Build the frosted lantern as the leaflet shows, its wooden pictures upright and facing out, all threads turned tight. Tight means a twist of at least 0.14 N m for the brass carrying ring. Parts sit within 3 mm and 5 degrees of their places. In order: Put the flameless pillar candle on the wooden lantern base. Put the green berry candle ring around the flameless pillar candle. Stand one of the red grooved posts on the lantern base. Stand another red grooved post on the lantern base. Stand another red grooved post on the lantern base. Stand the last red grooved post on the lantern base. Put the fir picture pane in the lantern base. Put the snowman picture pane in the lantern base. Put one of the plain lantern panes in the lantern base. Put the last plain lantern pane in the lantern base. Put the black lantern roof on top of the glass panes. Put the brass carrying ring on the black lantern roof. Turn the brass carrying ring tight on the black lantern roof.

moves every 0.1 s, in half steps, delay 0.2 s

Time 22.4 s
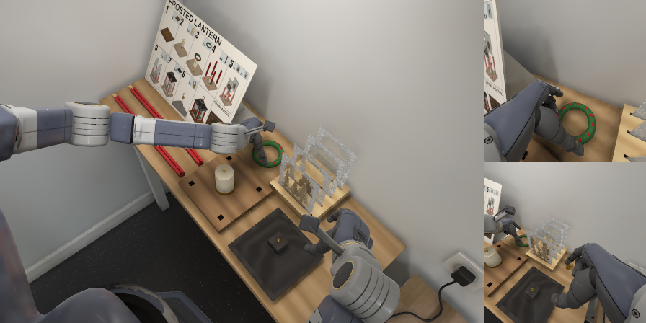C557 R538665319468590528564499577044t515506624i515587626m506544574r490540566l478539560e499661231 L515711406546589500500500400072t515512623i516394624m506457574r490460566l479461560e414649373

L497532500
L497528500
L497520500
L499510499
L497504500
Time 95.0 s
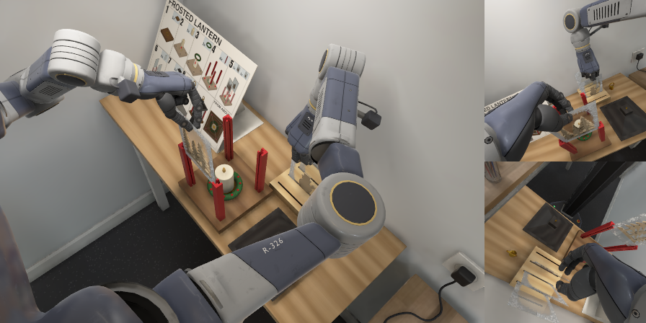C557 R541667369532591525427541445018t515530624i524563625m506563625r490540566l478539559e530607300 L473638363527595482424510436000t516458624i524446625m508446625r490457556l478458551e384640385

L500578500e455550444
L499584499e453548436
L500584497e455540435
L500580497e459530442
L497570497e467518456
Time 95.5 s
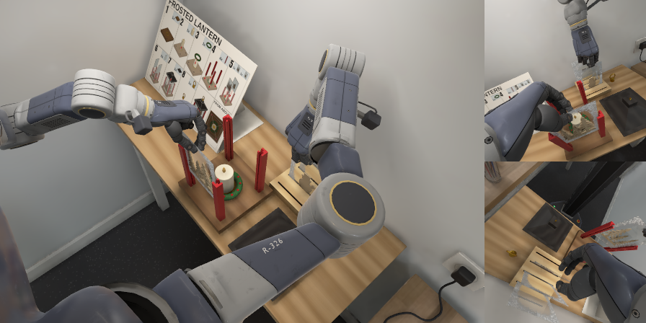C557 R541667369532591525427541445018t515530624i524563625m506563625r490540566l478539559e530607300 L473659364527595482424510436000t516458624i524446625m508446625r490457556l478458551e372653369

L497556497
L499536499
L499522499
L499512499
L499506499
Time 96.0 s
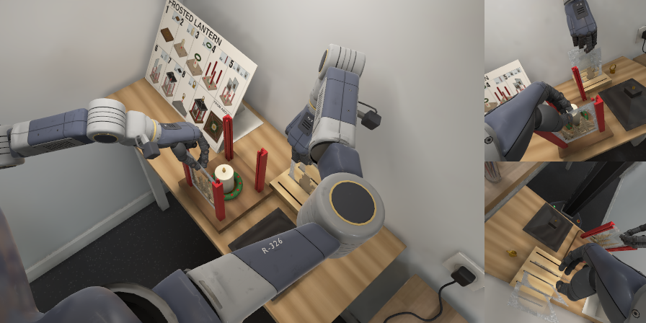C557 R541667369532591525427541445018t515530624i524563625m506563625r490540566l478539559e530607300 L473673363527595482424510436000t516458624i524446625m508446625r490457556l478458551e366656361

hold
L499500496
hold
hold
R500504497 Lt503486495i498506498m498508496
R500512497 L499498499t501495499i499502500m499503499
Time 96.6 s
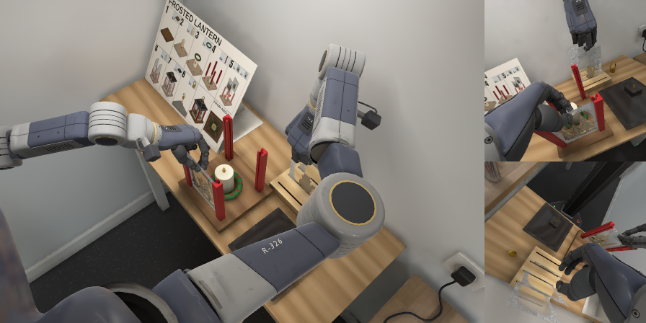C557 R541667369532591525427541445018t515530624i524563625m506563625r490540566l478539559e530607300 L473674363527595482424510436000t516458624i524446625m508446625r490457556l478458551e365656361

R497524497500498500500 Lt500501500i500499500m500499500
R497532497 L499498499t500502500i500498500m501498500
R499534499 L499496499t500503499i500497499m501497499
R500530497 L499490499t500504500i500496500m501496500
R497520497 L500480497t500508500i500493500m500493500r500502504l501502503
